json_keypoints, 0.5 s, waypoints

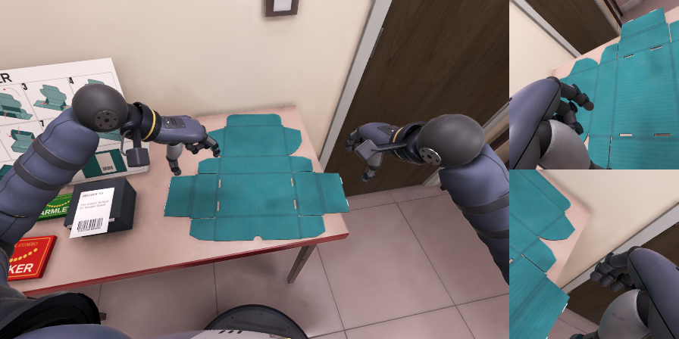R 491 -170 144, 4 2 -100, 95 30 5, 69, tips 15 5 124, 21 88 126, 4 89 125, -12 89 122, -27 91 108. L 439 190 144, 3 -4 -100, -62 78 -5, 55, tips 15 2 124, 15 -93 125, 6 -44 75, -10 -40 66, -22 -39 60. Base. Head 9 54. Camera 122 11 587, 58 9 -81, 15 -99 0
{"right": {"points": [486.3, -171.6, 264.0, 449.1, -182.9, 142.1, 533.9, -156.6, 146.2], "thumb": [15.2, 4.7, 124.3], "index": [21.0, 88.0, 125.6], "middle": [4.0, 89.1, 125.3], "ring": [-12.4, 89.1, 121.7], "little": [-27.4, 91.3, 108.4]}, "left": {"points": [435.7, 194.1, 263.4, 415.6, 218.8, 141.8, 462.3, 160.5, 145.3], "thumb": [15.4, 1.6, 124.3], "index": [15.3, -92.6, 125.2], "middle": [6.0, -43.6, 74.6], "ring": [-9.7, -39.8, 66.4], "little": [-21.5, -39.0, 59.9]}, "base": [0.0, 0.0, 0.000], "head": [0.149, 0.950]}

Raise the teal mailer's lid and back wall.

{"right": {"points": [535.6, -137.6, 215.9, 523.4, -142.1, 92.9, 578.7, -120.5, 101.2], "thumb": [15.2, 18.0, 124.4], "index": [20.9, 75.5, 125.7], "middle": [4.1, 75.0, 125.4], "ring": [-12.4, 76.3, 121.7], "little": [-27.6, 78.6, 109.4]}, "left": {"points": [388.2, 204.2, 217.9, 377.3, 219.4, 94.1, 419.2, 162.5, 104.0], "thumb": [15.4, -1.4, 124.3], "index": [15.3, -91.6, 125.1], "middle": [6.1, -43.7, 75.0], "ring": [-9.7, -40.8, 66.4], "little": [-20.6, -39.1, 59.2]}}
